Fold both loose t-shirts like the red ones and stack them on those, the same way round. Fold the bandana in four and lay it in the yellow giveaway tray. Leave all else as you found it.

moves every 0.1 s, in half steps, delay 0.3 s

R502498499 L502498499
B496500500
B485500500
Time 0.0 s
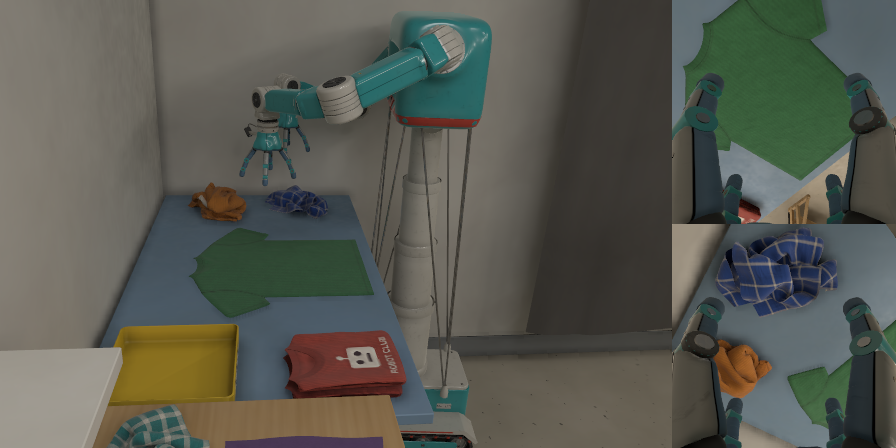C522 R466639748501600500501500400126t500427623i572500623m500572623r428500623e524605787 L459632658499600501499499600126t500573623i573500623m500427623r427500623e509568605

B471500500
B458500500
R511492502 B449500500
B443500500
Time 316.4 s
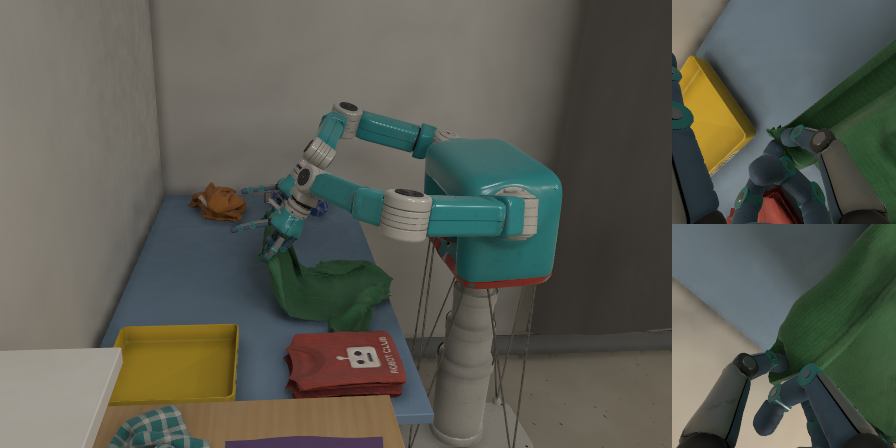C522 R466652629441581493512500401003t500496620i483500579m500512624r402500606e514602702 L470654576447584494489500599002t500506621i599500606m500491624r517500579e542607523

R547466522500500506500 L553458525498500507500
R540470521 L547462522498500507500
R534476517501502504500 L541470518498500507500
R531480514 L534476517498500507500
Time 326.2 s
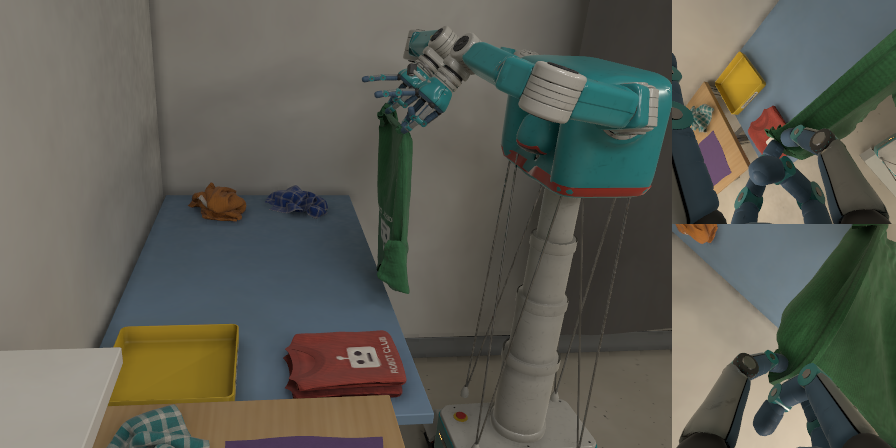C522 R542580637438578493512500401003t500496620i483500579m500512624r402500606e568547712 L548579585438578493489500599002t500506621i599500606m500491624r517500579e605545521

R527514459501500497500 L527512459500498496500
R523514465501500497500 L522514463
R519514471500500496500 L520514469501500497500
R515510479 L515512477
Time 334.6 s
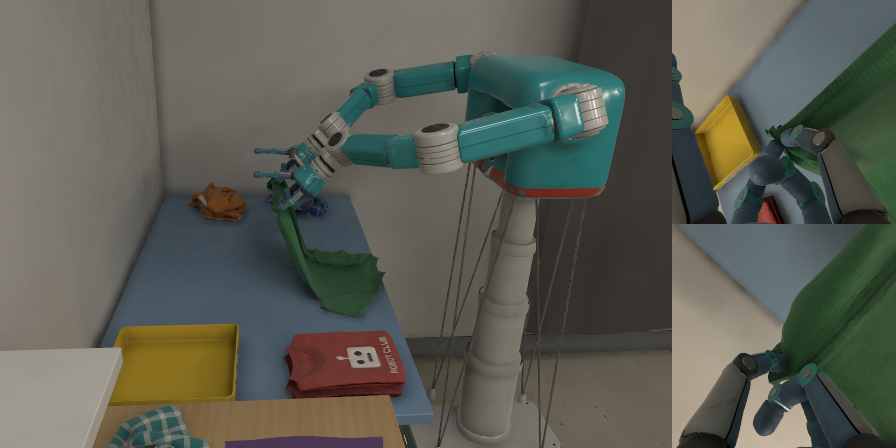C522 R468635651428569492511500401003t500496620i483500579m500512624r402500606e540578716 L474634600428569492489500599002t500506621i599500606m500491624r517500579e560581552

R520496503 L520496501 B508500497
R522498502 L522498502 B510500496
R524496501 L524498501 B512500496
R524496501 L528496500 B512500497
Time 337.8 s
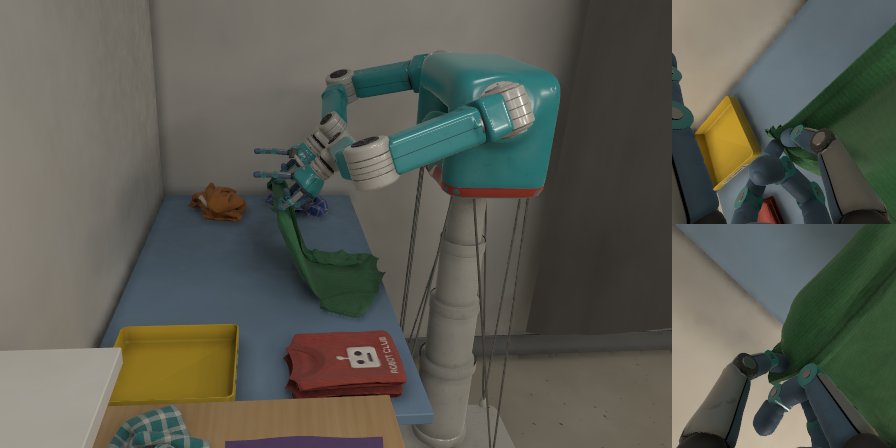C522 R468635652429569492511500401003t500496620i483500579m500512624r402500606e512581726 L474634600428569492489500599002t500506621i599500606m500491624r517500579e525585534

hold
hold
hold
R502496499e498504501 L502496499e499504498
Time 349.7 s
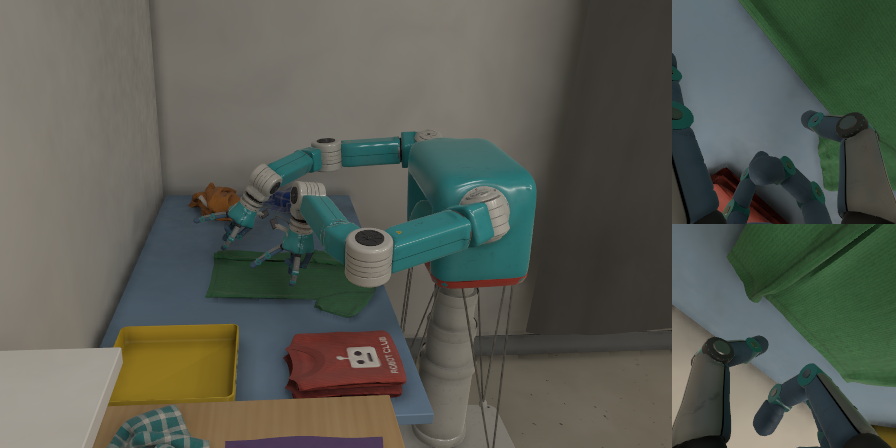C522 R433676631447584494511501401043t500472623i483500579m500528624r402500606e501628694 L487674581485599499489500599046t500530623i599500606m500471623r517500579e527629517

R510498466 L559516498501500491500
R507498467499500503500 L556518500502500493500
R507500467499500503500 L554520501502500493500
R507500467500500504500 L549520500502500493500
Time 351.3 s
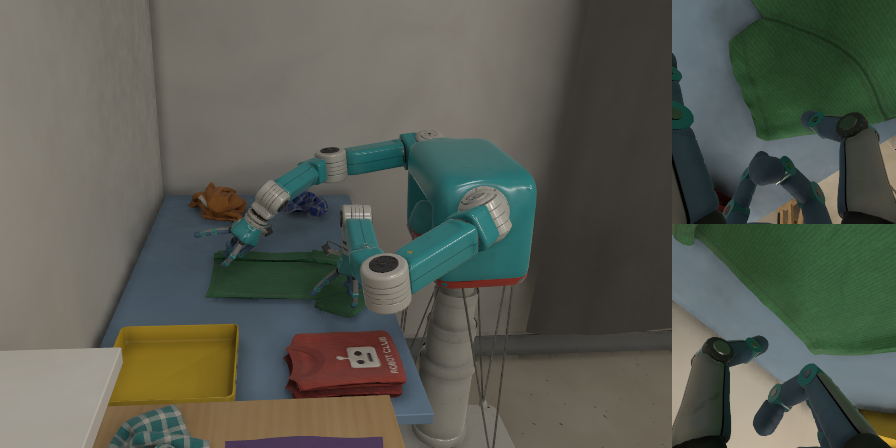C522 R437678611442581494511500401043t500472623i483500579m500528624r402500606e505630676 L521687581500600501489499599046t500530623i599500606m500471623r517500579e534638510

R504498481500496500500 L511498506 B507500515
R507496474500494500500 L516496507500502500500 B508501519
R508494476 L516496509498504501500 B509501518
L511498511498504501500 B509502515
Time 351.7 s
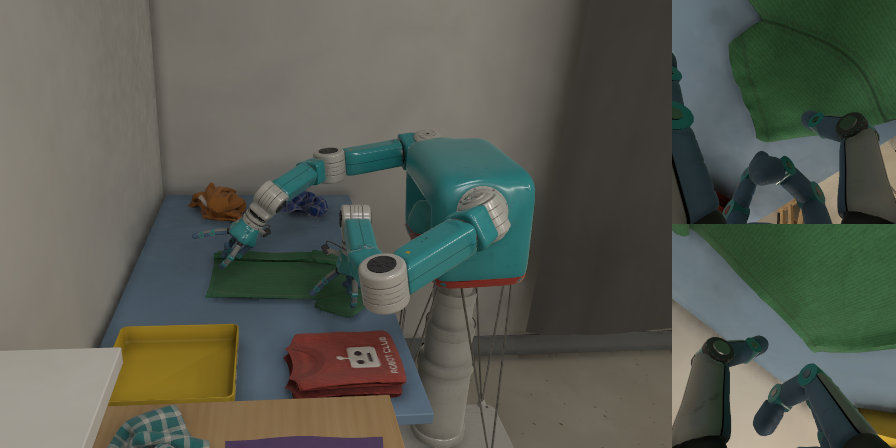C522 R435679606442581492514500401043t500472623i483500579m500528624r402500606e503630673 L521687581500600501488499599046t500530623i599500606m500471623r517500579e534639510

R501498502 L504498511500504500500 B507503511
R500496511501502502500 L500496511500506500500 B503504505
R499496520501504502500 L497496510500506500500
R497496520500504500500 L497496508500504500500
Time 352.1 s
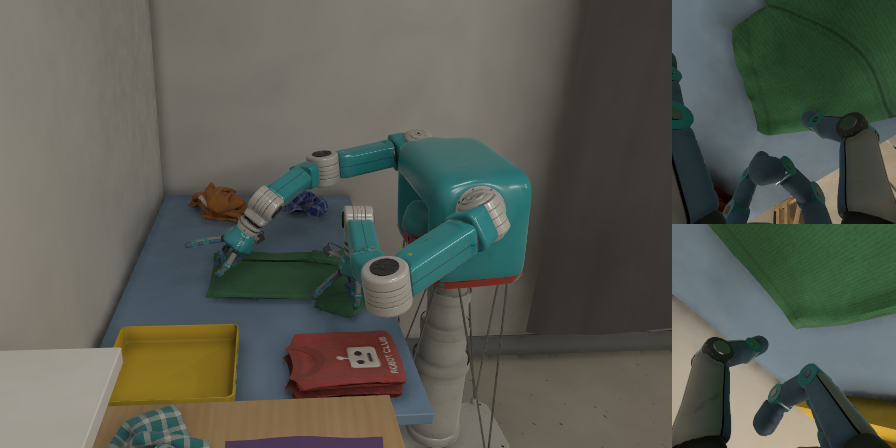C522 R434679595443581488521500402043t500472623i483500579m500528624r402500606e498630666 L522687579500600500485500599046t500530623i599500606m500471623r517500579e535639509

R496498512 L495498504
hold
R503496503
hold
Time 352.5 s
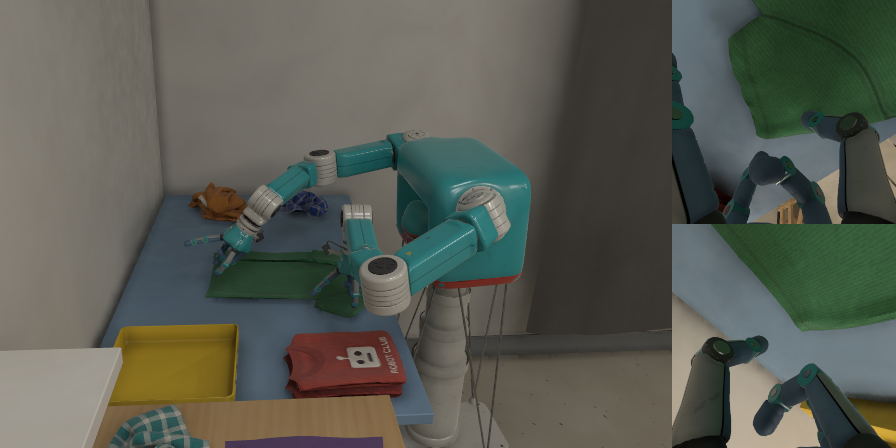C522 R433678598443581489519500402043t500472623i483500579m500528624r402500606e497630668 L521687581500600500488500599046t500530623i599500606m500471623r517500579e533639510

L501498502
hold
hold
R503498501 B500500500
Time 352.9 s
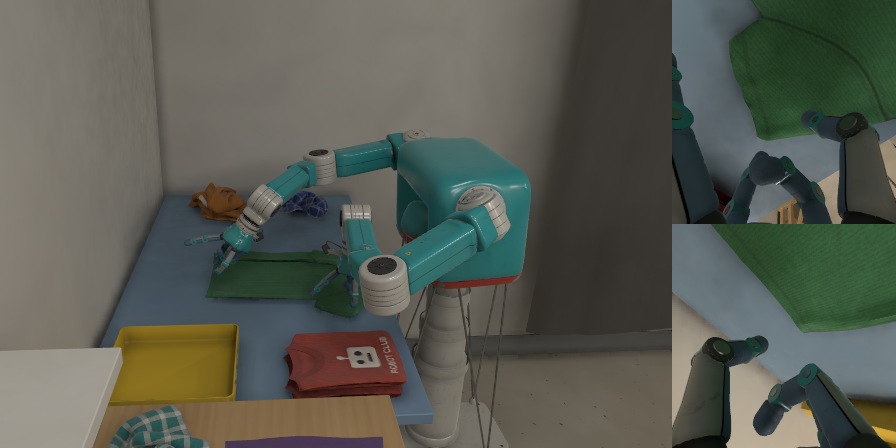C522 R433678599443581489519500402043t500472623i483500579m500528624r402500606e497630669 L521687581500600500488500599046t500530623i599500606m500471623r517500579e533639510

R499506503499502496500 L500502500
R498516505499504492500 L500506500
R498524507498506490500 L498510501
R499530509498506490500 L498514501
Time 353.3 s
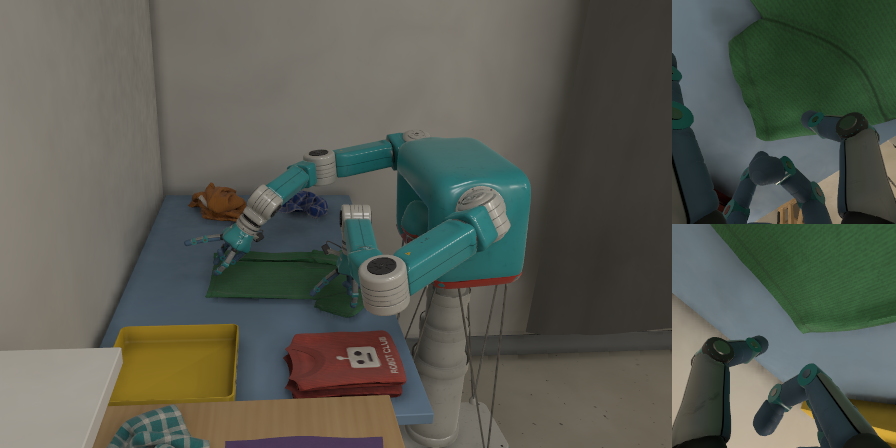C522 R433679599443581489519500402043t500472623i483500579m500528624r402500606e497630669 L521687581500600500488500599046t500530623i599500606m500471623r517500579e533639510

R498536507499506492500 L500516500
R498536505500504494500 L500516500
R499534503500502496500 L500514500
R501534502 L503514501
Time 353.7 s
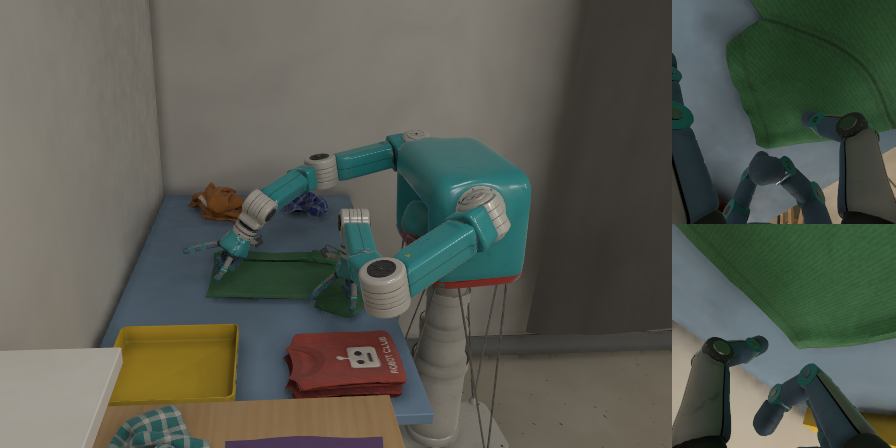C522 R432686601449586491514498401043t500472623i483500579m500528624r402500606e498633666 L520691581500600500488500599046t500530623i599500606m500471623r517500579e534642510

R503528501 L502512499
R502520499 L502508499
R502510499 L502504499
hold
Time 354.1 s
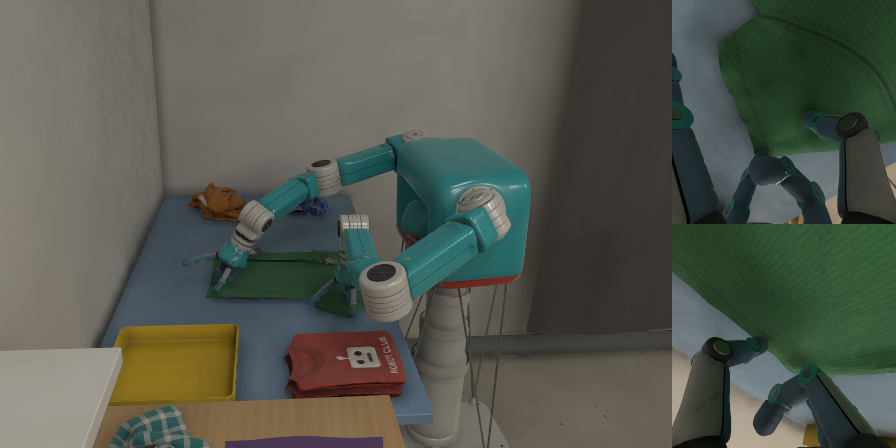C522 R432694601451587492513498401043t500472623i483500579m500528624r402500606e500637664 L520694581500600500488500599046t500530623i599500606m500471623r517500579e535644511

hold
Lt500492500m500509500
Lt500490503m500507502
Lt500490502m500507501
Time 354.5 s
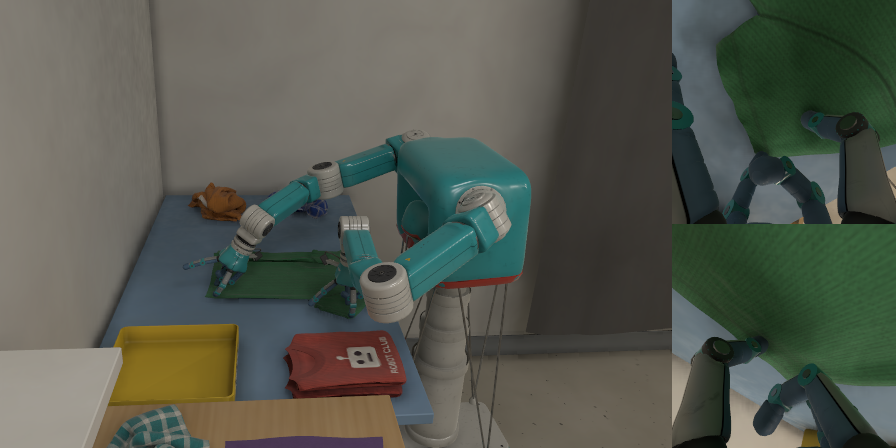C522 R432695601450586492513498401043t500472623i483500579m500528624r402500606e501638663 L520694581500600500488500599046t500530623i599500606m500471623r517500579e535644510

L502504499t500487500m500507501
Lt500484496m500509499
Lt500485496m500509499
R501500502 Lm500510498
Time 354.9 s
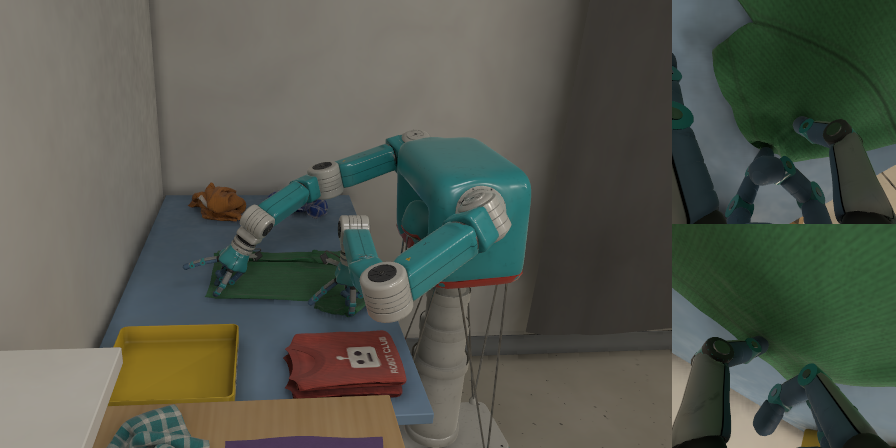C522 R432695601450586492513498401043t500472623i483500579m500528624r402500606e501638663 L520694581499600501488499599025t500517625i599500606m500479624r517500579e535644510

Lm500510498
Lm500510497
Lt500496497m500510496
Lt500495496
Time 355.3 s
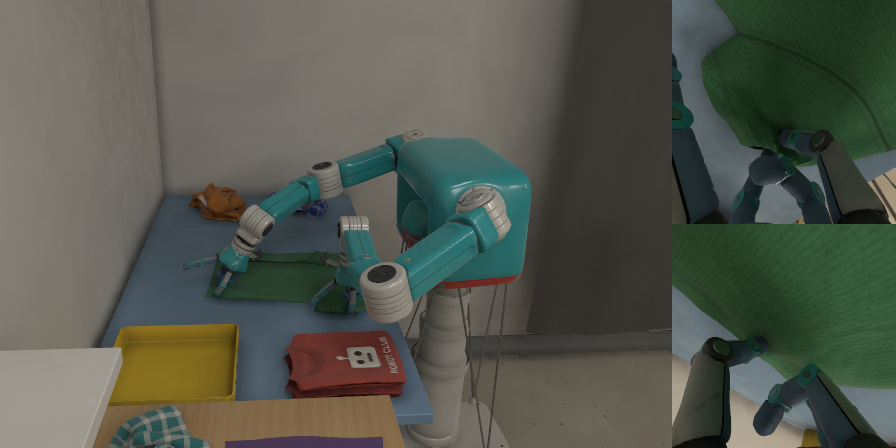C522 R432695601450586492513498401042t500472623i483500579m500528624r402500606e501638663 L520694581500600500488500599002t500504622i599500606m500489622r517500579e534644511

hold
Rt500508500m500492500 Lt500494496
Rt500510502m500493501
Rt500511502m500493501
Rt500513500m500492500
Rt500516496m500490499
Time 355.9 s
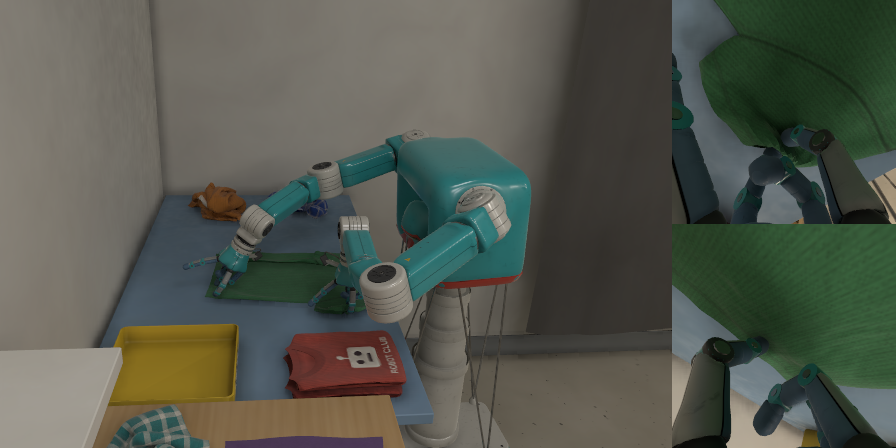C522 R432695601450586492513498401036t500476623i483500579m500525624r402500606e501638663 L520694581500600500488500599001t500506622i599500606m500491622r517500579e535644511

Rm500490498
Rm500489497
Rm500489496
Rt500503498m500489496
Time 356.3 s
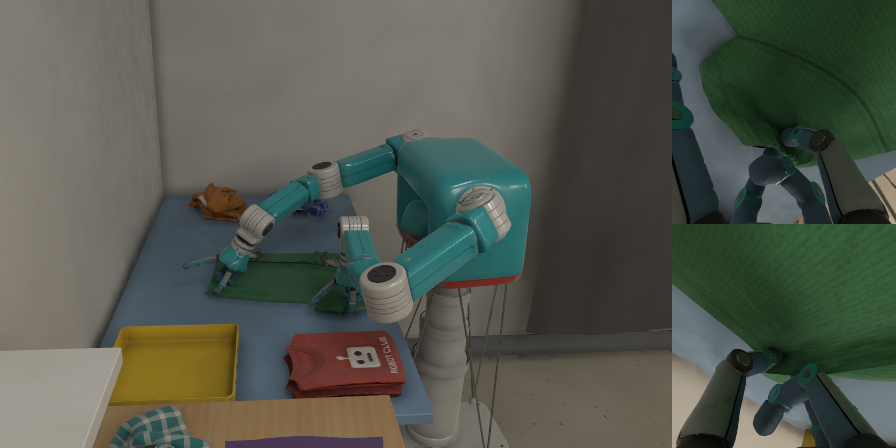C522 R432695601450586492513498401013t500490623i483500579m500517624r402500606e501638663 L520694581500600500488500599001t500506622i599500606m500491622r517500579e535644511

Rt500505496
hold
hold
R500494500497500499500 L501490502497500499500
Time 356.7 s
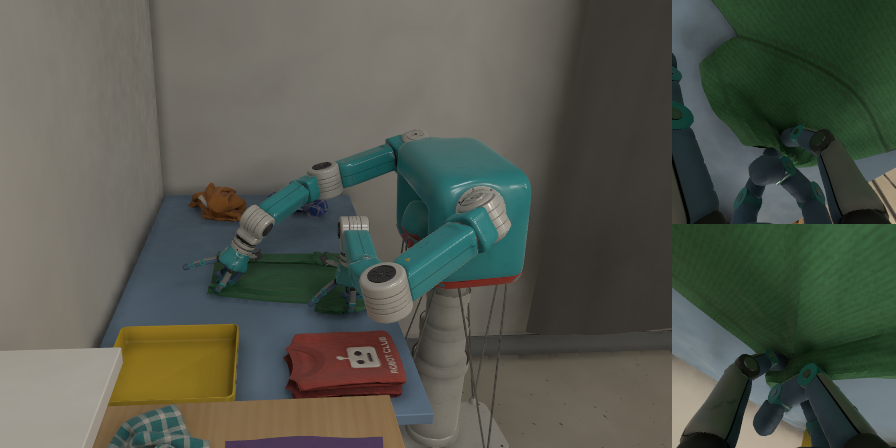C522 R432695601451587491513497401001t500495622i483500579m500510623r402500606e501638663 L520694581500600500488500599001t500506622i599500606m500491622r517500579e535644511

R501490502495500498500 L501480504
R501486502492498497500 L499470509496500500500
R501484502490498495500 L501466513496500500500
R501482504487496494500 L501462519494500500500
R500482506487496494500 L500458522494500500500e467460532
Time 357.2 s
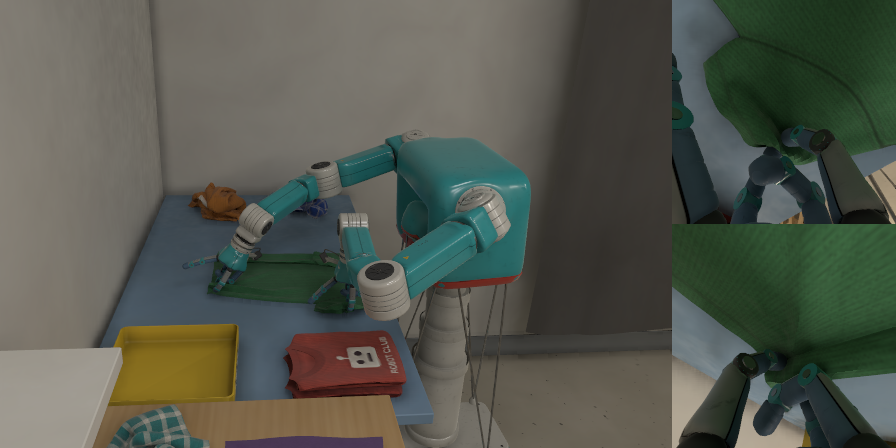C522 R432695601452587489513495401001t500494622i483500579m500509623r402500606e500638665 L520692582500600499488501599001t500506622i599500606m500491622r517500579e533643511

R500480511484496491500 L498454533491500499500e458446542
R501480513481494490500 L499452541489500498500e454438552
R500480517479492489500 L498454550489500498500e454438569
R499482520476492488500 L499460558487500499500t500494497e456436575
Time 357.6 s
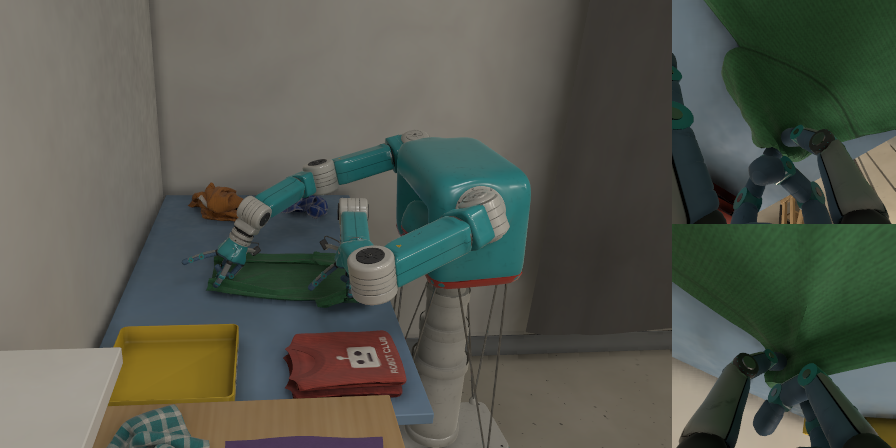C522 R432691602457588478515483403001t500494622i483500579m500509623r402500606e497638673 L519683587501600493488507599001t500506622i599500606m500491622r517500579e525634519

R499482520476494488500 L498468567485500499500e460440595
R500484522475492486500 L497476576484500498500e466442606
R500488522475492486500 L499488575484500498500e476450604
R500494522474492489500 L500498571487500499500
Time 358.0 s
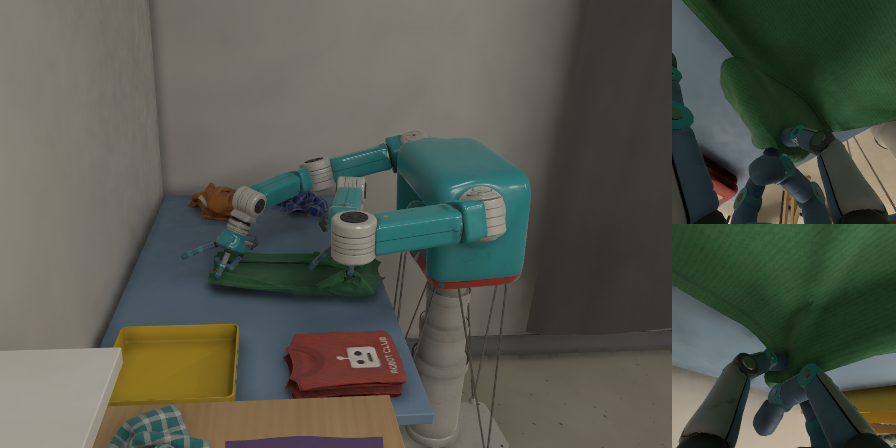C522 R432688606466586461518465408001t500494621i483500579m500509623r402500606e494640684 L519675599502598483489517598001t500506622i599500606m500491622r517500579e516620536

R499496520474494489500 L497510563489500500500
R499500520476494488500 L498522556491500499500
R498500518479494491500 L500526549494500500500
R500502517484494491500 L499526541494500500500
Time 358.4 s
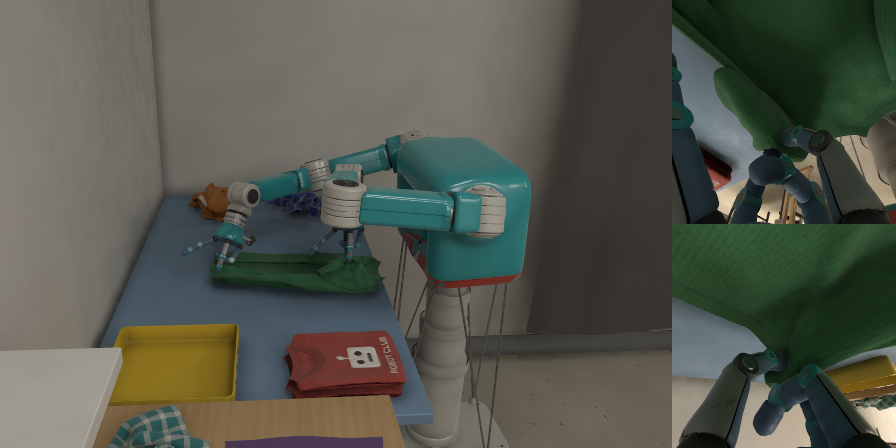C522 R432686610477579444519447417001t500495621i483500579m500509623r402500606e495644692 L518674614503596472489528595001t500505622i599500606m500491622r517500579e512614558

R501502513486496492500 L500524532
R500502511486496492500 L500524528496500500500
R502502510489496494500 L500522522
R503502507492498497500 L502518516
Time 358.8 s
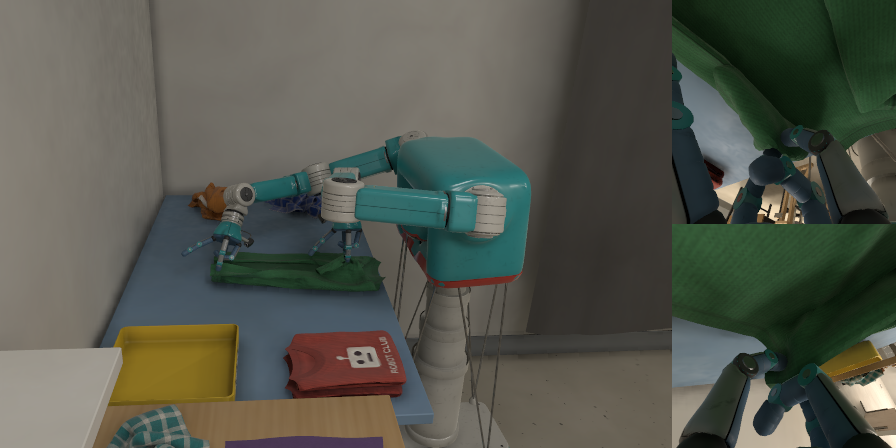C522 R432687613484573434518436425001t500495621i483500579m500509623r402500606e495648695 L518680623504595468489532594001t500505622i599500606m500491622r517500579e512617568

R501498504496500500500 L503508507
hold
hold
hold
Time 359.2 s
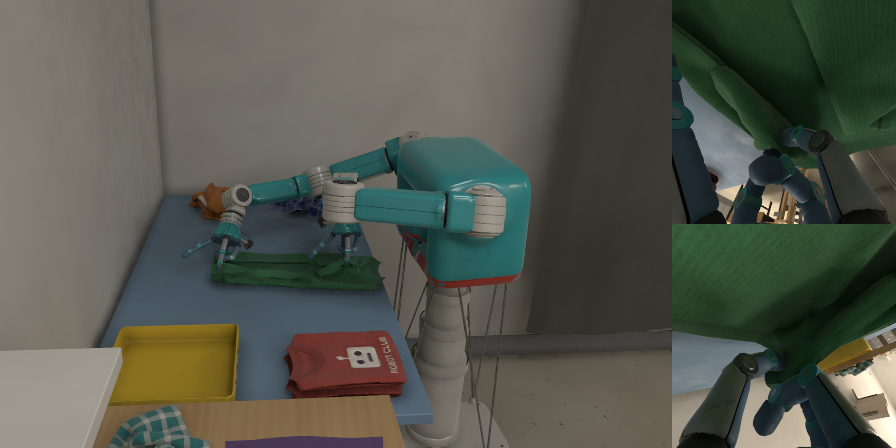C522 R432688614488568428517430431001t500495621i483500579m500509623r402500606e496650696 L518684627504594466489534593001t500505622i599500606m500491622r517500579e513621574

hold
L501498502498500501500
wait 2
R501498502
R500498506497498499500 L502500506
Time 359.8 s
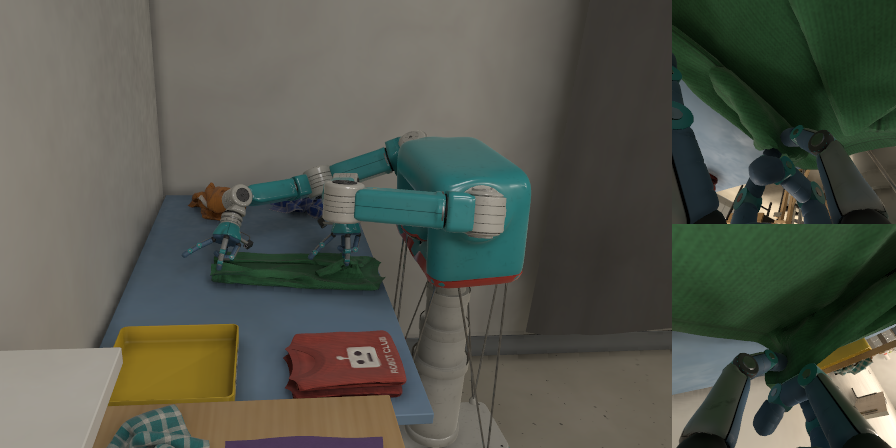C522 R432688614488568428517430431001t500495621i483500579m500509623r402500606e496650696 L518684627504594466489534593001t500505622i599500606m500491622r517500579e513621574

R501500513494498496500 L501502513498500501500
R501500519492498495500 L500504517496500500500
R500502522490498495500 L501506519494500500500
R499502524490498495500 L501506519494502500500
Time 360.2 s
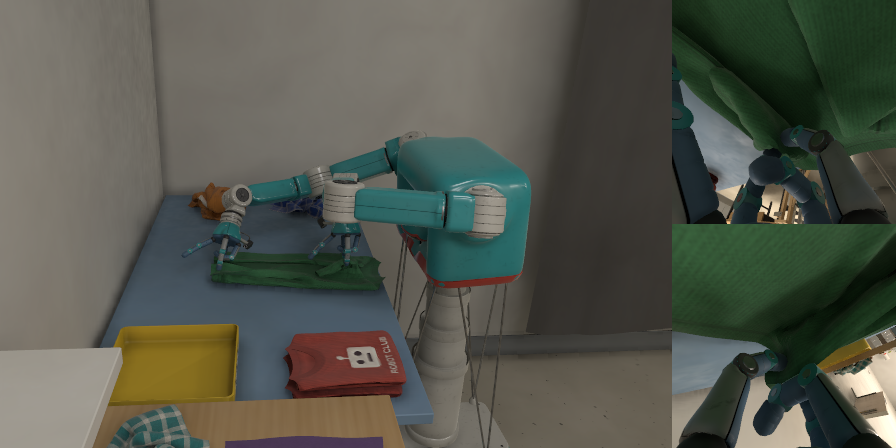C522 R431688615489567427517429432001t500495621i483500579m500509623r402500606e497651696 L518685628504594466489535593001t500505622i599500606m500491622r517500579e513621576

R498500522490498495500 L500504517496502500500
R501498513 Le503528507
R501498504 L501498504e501546497
Le502552495
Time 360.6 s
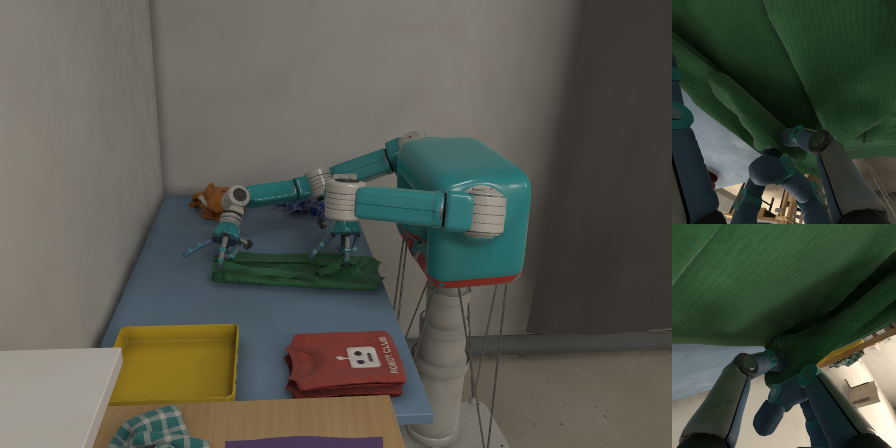C522 R431689620492562422515423438001t500495621i483500579m500509623r402500606e498653699 L517687632504592462490539592001t500505622i599500606m500491622r517500579e515622582

Le506552498
R501496504497498499500 L503500503498500501500e508540503
R502500510495498498500 L502502510e507518512
R502500510 L502500510498500501500
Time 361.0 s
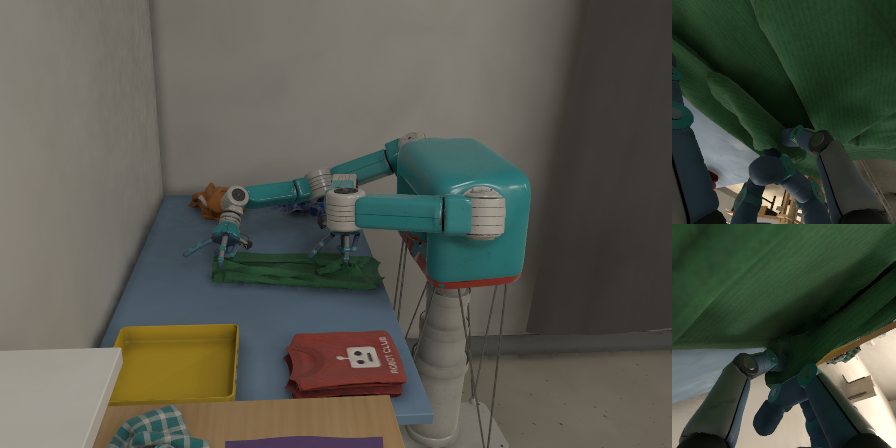C522 R431689621493561421515422439001t500495621i483500579m500509623r402500606e498654699 L517687632504592461490539592001t500505622i599500606m500491622r517500579e515632581

R500498506
L502498499
hold
hold
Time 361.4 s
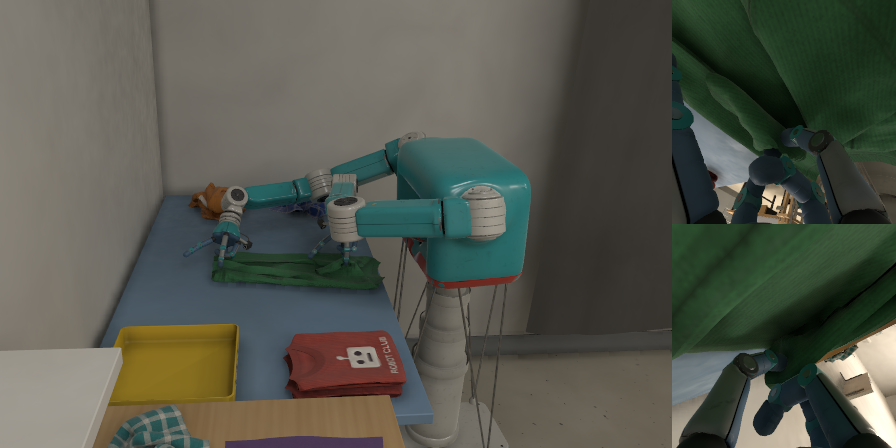C522 R431689622494559420514421441001t500495621i483500579m500509623r402500606e498654700 L517687634504592460490540591001t500505622i599500606m500491622r517500579e516635583

hold
Rt500503498m500495497
Rt500495500m500507500
hold
Rt500496499
Rt500499499m500507499
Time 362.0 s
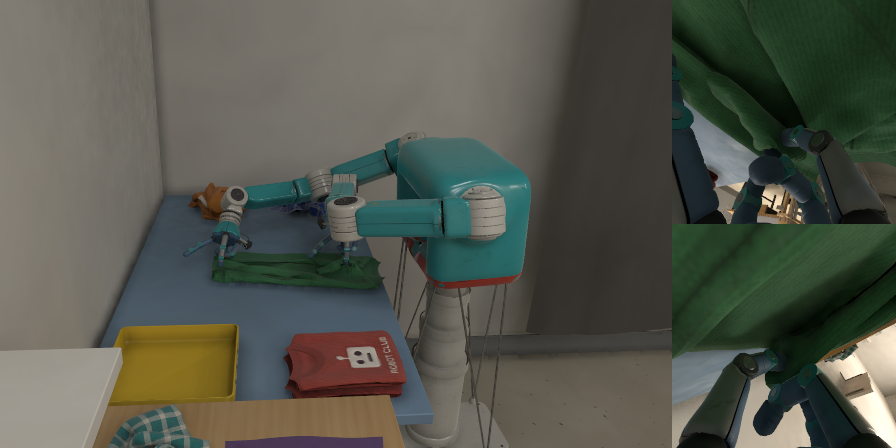C522 R431689622494559420514421441002t500495621i483500579m500510623r402500606e498654700 L517687634504592460490540591001t500505622i599500606m500491622r517500579e516635583

Rm500507499
Rm500508500
Rm500510501
Rm500511501
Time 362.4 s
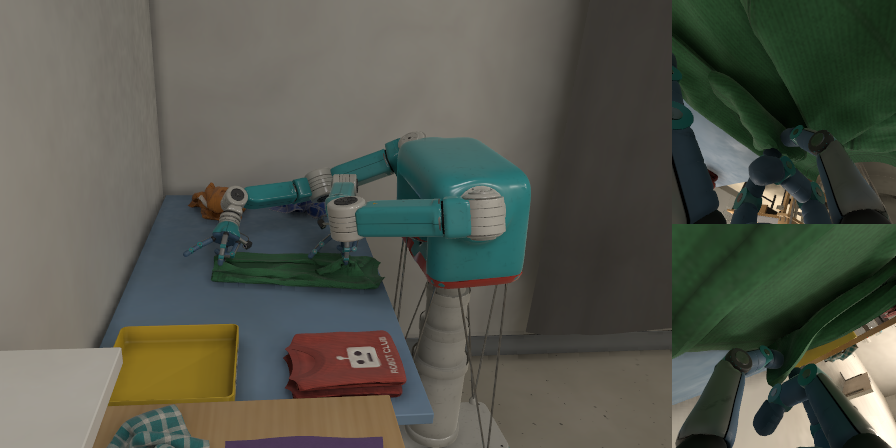C522 R431689622494559420514421441012t500490620i483500579m500516623r402500606e498654700 L517687634504592460490540591001t500505622i599500606m500491622r517500579e516635583

Rm500510501
hold
hold
hold
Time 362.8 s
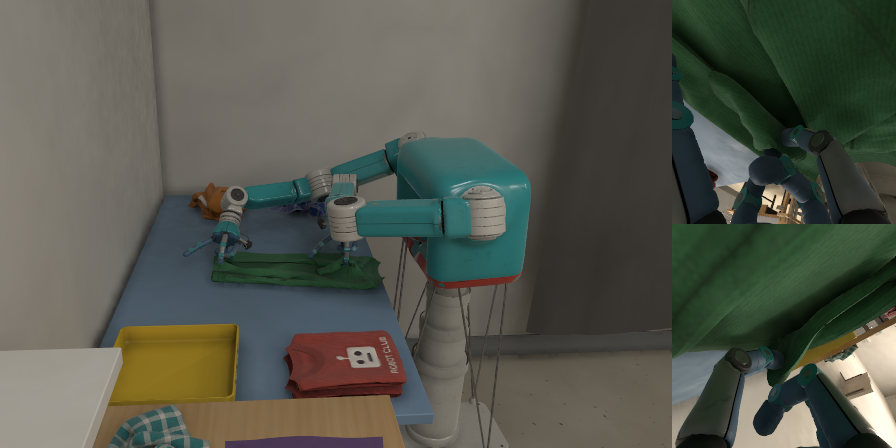C522 R431689622494559420514421441024t500491620i483500579m500528623r402500606e498654700 L517687634504592460490540591001t500505622i599500606m500491622r517500579e516635583

Lt500507500m500494500
Lt500512502m500493500
Lt500512502m500493500
Lt500512501m500493500
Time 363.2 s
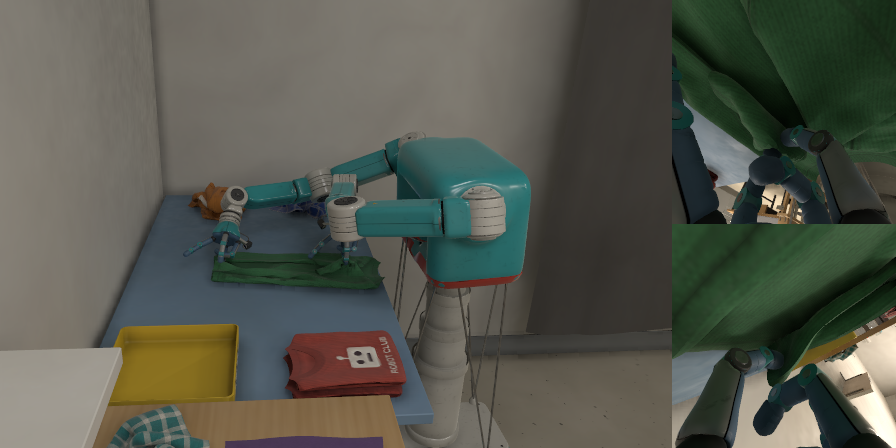C522 R431689622494559420514421441029t500491620i483500579m500533623r402500606e498654700 L517687634504592460490540591002t500506622i599500606m500491622r517500579e516635583

Lm500492500
Lt500504498m500491500
Lt500499498m500490501
Lt500497497m500489501
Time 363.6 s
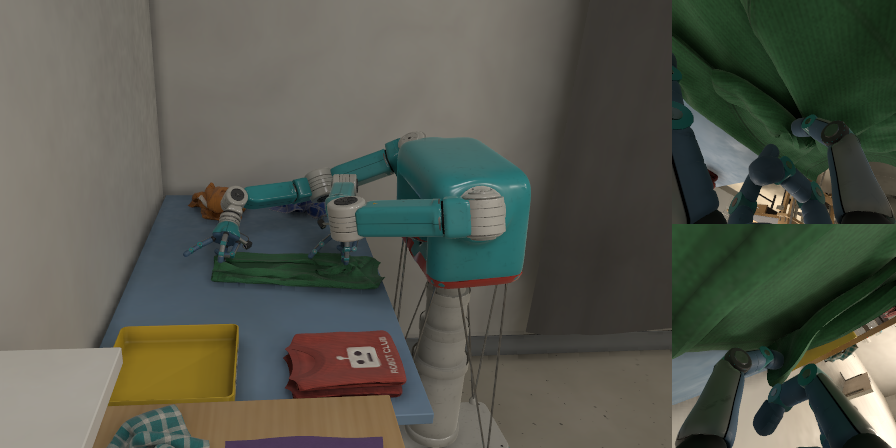C522 R431689622494559420514421441029t500491620i483500579m500533623r402500606e498654700 L517687634504592460490540591026t500521623i599500606m500482622r517500579e516635583

Lt500499499m500490501
Lt500503502
hold
hold
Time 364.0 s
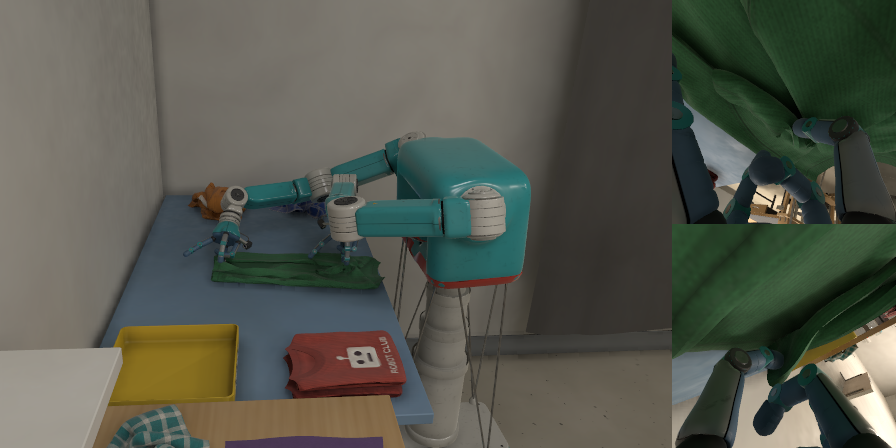C522 R431689622494559420514421441029t500491620i483500579m500533623r402500606e498654700 L517687634504592460490540591035t500520621i599500606m500472623r517500579e516635583

R501496504 L501494504
R501494508 L500490506504500500500e497484497
R501494513501500502500 L500486506506500500500e494476496
R503492514 L500484504506498500500e495478491
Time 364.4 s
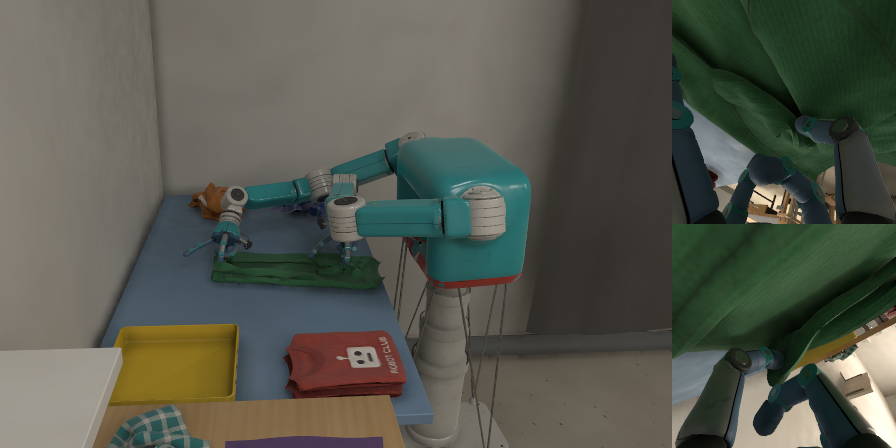C522 R431689622494559420514421441029t500491620i483500579m500533623r402500606e498654700 L517687634504592460490540591043t500523623i599500606m500467623r517500579e516635583

R502490516503500503500 L500482504509498501500e495478491
R501488519503502503500 L499480503511500502500e493474481
R502488521505502502500 L500478500511500502500e493476481
R501486523508502503500 L497474497511500502500e492476475
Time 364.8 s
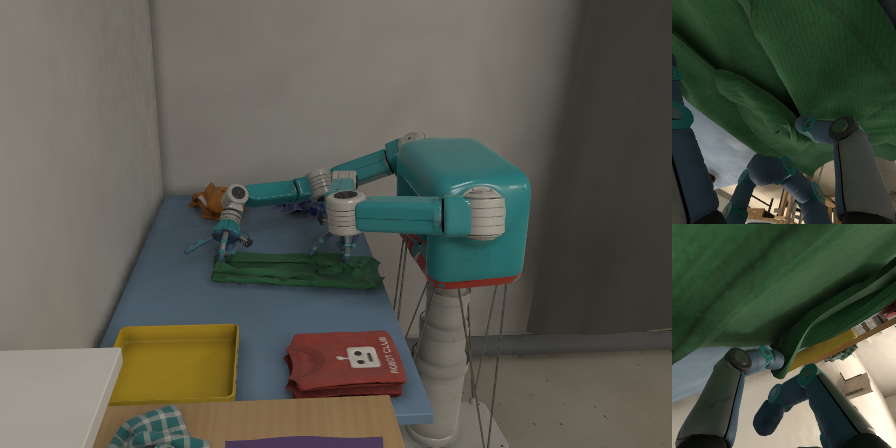C522 R431688625493560420515422440029t500491620i483500579m500533623r402500606e498654703 L517684635504594465489535593043t500523623i599500606m500467623r517500579e515629582

R501480523511504506500e498484533 L494468490514500503500e491466467
R501476525514504509500 L488462481517500504500e490456452
R502470527521506511500 L479458469517500506500e491460439
R501468530526508511500 L471456458518500508500e493476428
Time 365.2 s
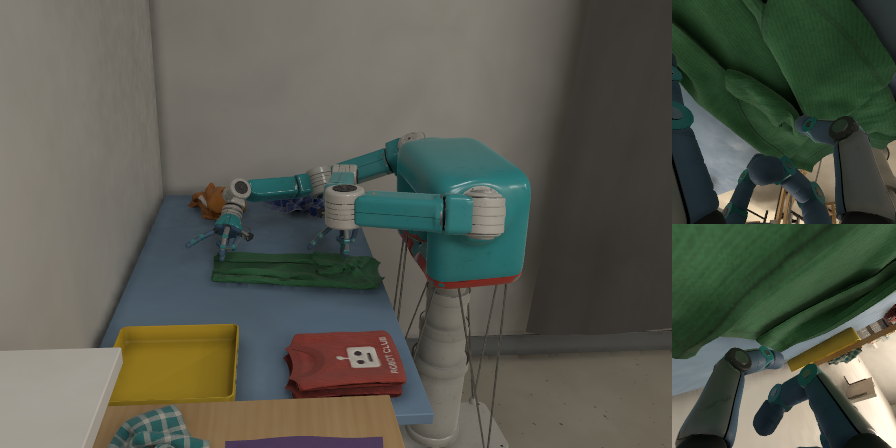C522 R431686630490564424516426435029t500491620i483500579m500533623r402500606e498653709 L516679635502597474489526596043t500523623i599500606m500467623r517500579e513623576

R502468532530508512500 L465464449516500509500e497486420
R503474535530506512500 L463476448512502508500
R503474540530506512500 L457484450508502510500
R503478542530506510500 L454492454506500510500
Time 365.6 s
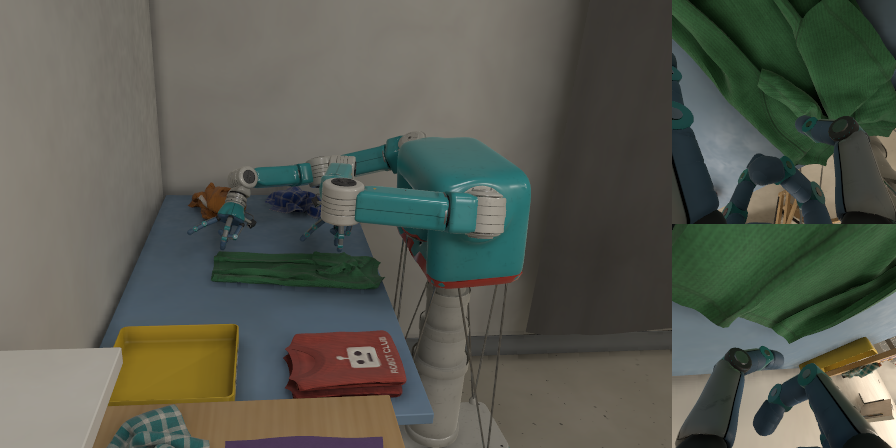C522 R430680637480576438518441422029t500491620i483500579m500533623r402500606e497646716 L510671626497599487488512598043t500523623i599500606m500467623r517500579e512617561

R505480541529506508500 L450498453506500510500
R506482543527506509500 L447498452506500510500
R507482545527506509500 L444498451504502511500
R508486544527506509500 L443498453504502509500
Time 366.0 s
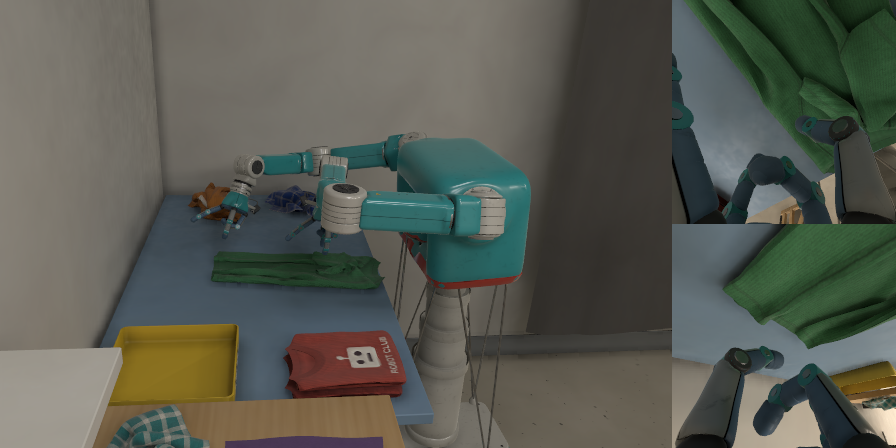C522 R431676645473585455518458411029t500491620i483500579m500533623r402500606e496640720 L501669617490599493488506599043t500523623i599500606m500467623r517500579e513616551

R508488544526506507500 L441498454502500510500
R508488542524506506500 L443498458502500510500
R506490538522504507500 L448498460501500508500
R507492536519504505500 L451498463499500509500
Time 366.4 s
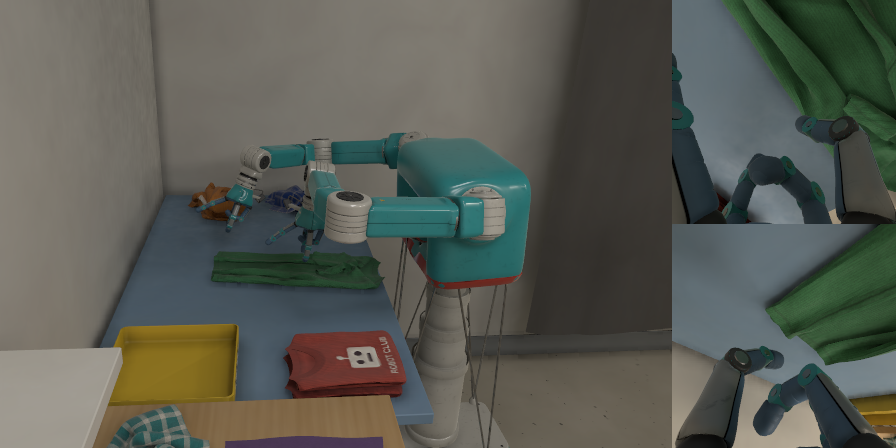C522 R432674655465590474516479404029t500491620i483500579m500533623r402500606e496635724 L488670607483599496488502599043t500523623i599500606m500467623r517500579e515616540

R506492532517504504500 L457496467499500509500
R506494528514502503500 L464496473500500506500
R504496516510502503500 L479498485
L494498496
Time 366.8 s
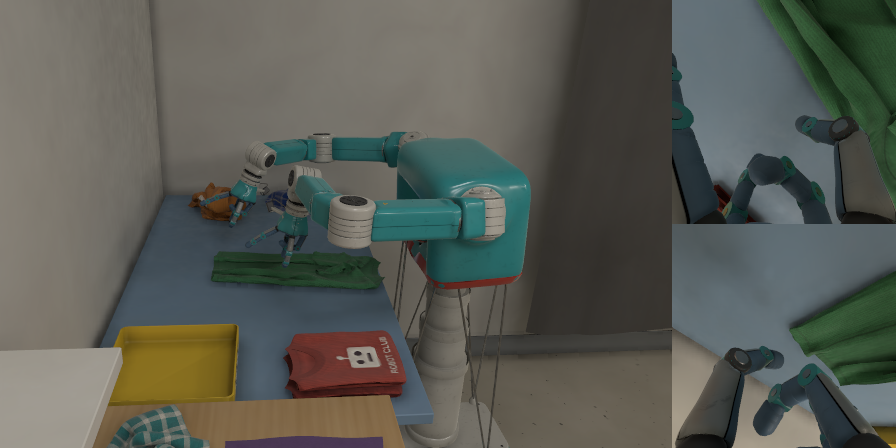C522 R433672665461591491513496401029t500491620i483500579m500533623r402500606e497631727 L475669598476597497488501599043t500523623i599500606m500467623r517500579e517617534

R502498499500500500500
L503496501
hold
hold
